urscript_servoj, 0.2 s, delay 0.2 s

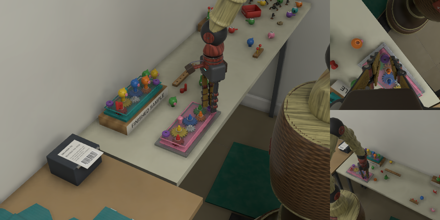R joints 10 2 42 113 3 23 129, 431 -46 57, -1 0 -100, -61 79 0, 28. Torso joints 211. Base. Camera 247 1080 931, 23 -75 -62, -96 -28 -2
servoj([0.1807, 0.0369, 0.7253, 1.9790, 0.0490, 0.3995, 2.2564])
rq_move(201)
set_torso([0.211])
set_base([0.000, 0.000, 0.0000])

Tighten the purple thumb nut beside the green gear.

servoj([0.1813, 0.0353, 0.7276, 1.9792, 0.0555, 0.3981, 1.3747])
set_base([0.000, 0.000, 0.0001])
